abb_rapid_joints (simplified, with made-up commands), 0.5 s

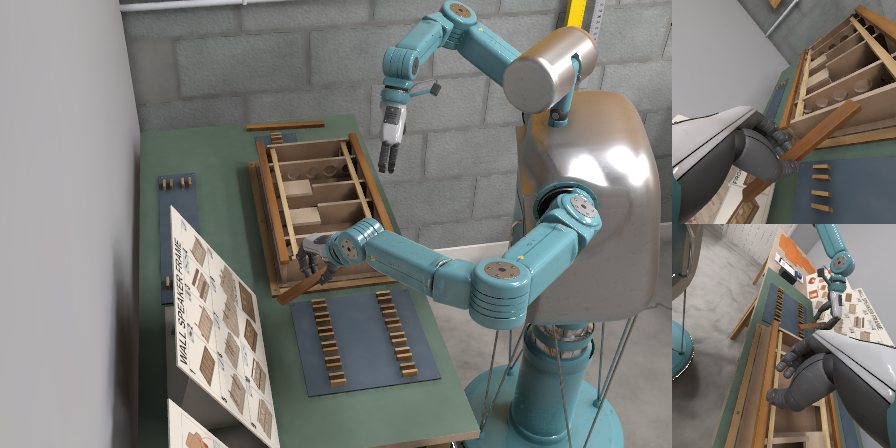R joints 127 39 -97 112 114 -61 -12, 446 -71 168, 4 -12 -99, 14 98 -11, 29, tips 15 25 125, 21 69 125, 4 69 125. L joints 126 65 -117 106 98 -36 0, 569 258 98, 13 -10 -99, -77 61 -17, 14, tips 15 -32 125, 22 -60 125, 4 -61 125. Torso joints 216. Base. Camera 384 1507 1197, 9 -79 -61, -99 -12 1
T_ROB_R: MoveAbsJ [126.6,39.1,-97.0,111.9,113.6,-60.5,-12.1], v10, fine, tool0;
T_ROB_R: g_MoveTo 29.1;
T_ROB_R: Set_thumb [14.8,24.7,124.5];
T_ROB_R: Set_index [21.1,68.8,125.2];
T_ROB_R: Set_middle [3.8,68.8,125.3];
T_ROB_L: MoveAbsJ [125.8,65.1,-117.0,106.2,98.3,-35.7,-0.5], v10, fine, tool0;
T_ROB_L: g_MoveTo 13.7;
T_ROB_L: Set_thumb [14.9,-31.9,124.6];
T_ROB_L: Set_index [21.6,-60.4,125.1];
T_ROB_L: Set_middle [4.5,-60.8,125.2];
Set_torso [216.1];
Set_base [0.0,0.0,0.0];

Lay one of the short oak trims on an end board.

T_ROB_R: MoveAbsJ [122.4,13.4,-94.0,90.2,116.6,-64.4,-23.3], v300, fine, tool0;
T_ROB_R: g_MoveTo 28.8;
T_ROB_R: Set_thumb [15.0,25.4,124.6];
T_ROB_R: Set_index [21.1,68.8,125.1];
T_ROB_R: Set_middle [3.9,68.4,125.3];
T_ROB_L: MoveAbsJ [119.8,60.3,-107.4,103.1,117.8,-39.8,-28.4], v150, fine, tool0;
T_ROB_L: g_MoveTo 0.5;
T_ROB_L: Set_thumb [16.1,-50.1,118.6];
T_ROB_L: Set_index [20.3,-48.8,121.2];
T_ROB_L: Set_middle [4.5,-52.8,121.4];
Set_torso [218.4];
